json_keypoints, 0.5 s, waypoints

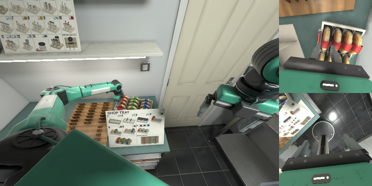R 402 -130 525, 0 0 -100, 0 -100 0, 110. L 579 462 134, 0 0 -100, 97 26 0, 32. Base. Head 26 43. Camera 129 38 809, 66 32 -68, 44 -90 0
{"right": {"points": [402.6, -130.3, 644.8, 402.4, -65.4, 524.7, 402.3, -195.4, 524.8]}, "left": {"points": [578.4, 461.5, 253.6, 603.8, 468.3, 133.7, 553.4, 454.8, 133.6]}, "base": [0.0, 0.0, 0.000], "head": [0.455, 0.750]}

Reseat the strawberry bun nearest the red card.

{"right": {"points": [403.2, -130.5, 644.5, 403.0, -65.6, 524.4, 403.0, -195.6, 524.5]}, "left": {"points": [578.5, 461.0, 239.1, 603.6, 467.6, 119.1, 553.2, 454.1, 119.1]}, "base": [-0.1, 0.1, 0.000], "head": [0.453, 0.749]}
